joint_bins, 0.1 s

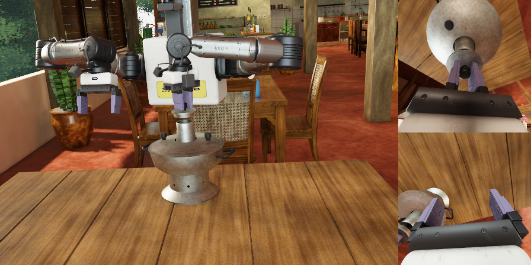R joints 105 25 -94 91 88 -84 65, 594 -80 289, 31 1 -95, 3 -100 -1, 94. L joints 101 37 -86 104 101 -98 -60, 499 146 281, 0 1 -100, -78 62 0, 20. Torso joints 286. Base. Camera 1611 530 526, -92 -28 -27, -27 96 -7

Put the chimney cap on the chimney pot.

128 128 128 128 128 128 128 254 127 128 128 128 127 129 128 0 128 128 128 128
